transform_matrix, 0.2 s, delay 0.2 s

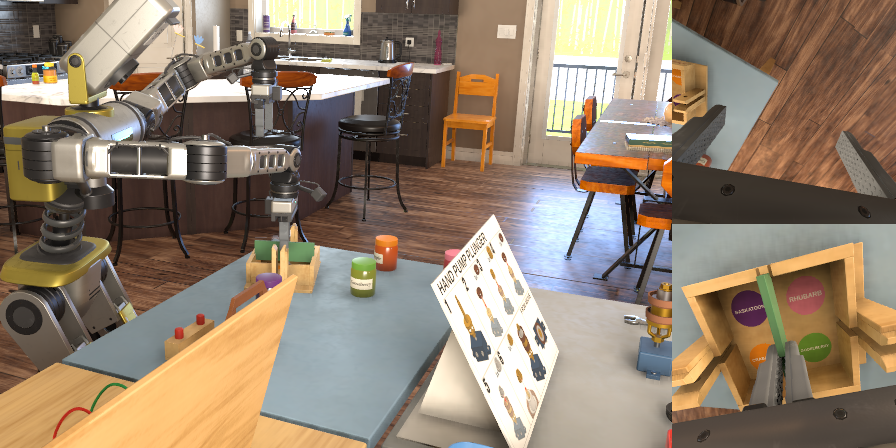R 457 90 79, 0 0 -100, 3 -100 0, 5. L 350 390 305, 0 0 -100, 0 100 0, 110. Base. Camera 744 -1573 629, -9 95 -28, 99 11 2
right matrix: 0.999 0.033 -0.002 0.457 0.033 -0.999 0.004 0.090 -0.002 -0.004 -1.000 0.079; gripper: 0.005
left matrix: -1.000 -0.002 0.001 0.350 -0.002 1.000 0.000 0.390 -0.001 0.000 -1.000 0.305; gripper: 0.110
base: 0.000 0.000 0.000

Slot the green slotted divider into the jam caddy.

right matrix: 0.999 0.033 0.006 0.457 0.033 -0.999 0.003 0.090 0.006 -0.003 -1.000 0.047; gripper: 0.000
